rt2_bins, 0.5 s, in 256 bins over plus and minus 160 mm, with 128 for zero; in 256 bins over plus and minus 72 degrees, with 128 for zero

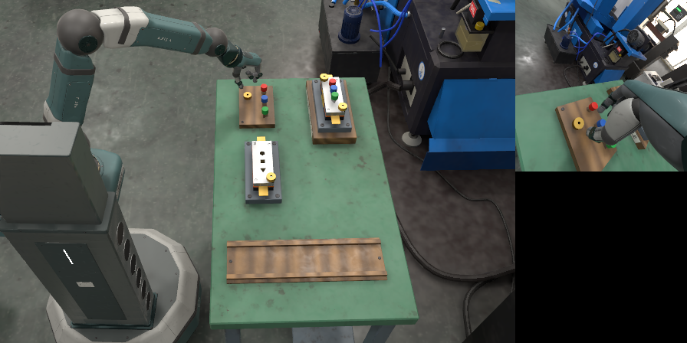R 372 -464 98, 0 0 -100, 54 -84 0, 20, tips 15 22 124, 15 71 125, 7 43 74. Base. Camera -780 -506 1171, 60 1 -80, 2 -100 1

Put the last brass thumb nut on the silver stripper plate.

0 132 129 122 128 128 129 202 128 128 128 128 128 128 128 128 128 128 128 128
